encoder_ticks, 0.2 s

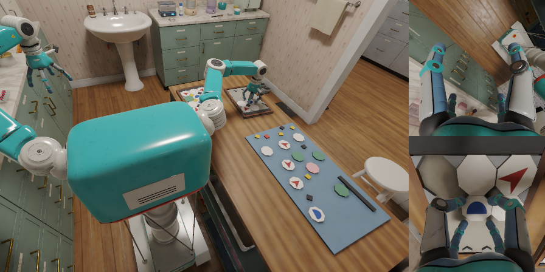R joints 90 41 116 73 84 83 46, 338 -707 36, -1 1 -100, 77 64 0, 55, tips 0 -34 123, 34 0 123, 0 34 123, -34 0 123. L joints 119 66 -93 83 -61 97 -49, 499 282 273, 0 0 -100, 0 -100 0, 126, tips 0 73 123, 73 0 123, 0 -73 123, -73 0 123. Torso joints 340. Base. Camera -433 13 768, 60 -32 -74, -41 -91 6
3071,2510,3372,2878,3004,2991,2567,55,0,-34,123,34,0,123,0,34,123,-34,0,123,3402,2799,996,2994,1349,3155,1485,126,0,73,123,73,0,123,0,-73,123,-73,0,123,340,0,0,2048

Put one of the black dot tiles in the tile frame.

3094,2514,3350,2908,2996,3000,2557,54,0,-34,123,34,0,123,0,35,123,-34,0,123,3402,2800,996,2994,1349,3155,1486,126,0,73,123,73,0,123,0,-73,123,-73,0,123,340,0,0,2048
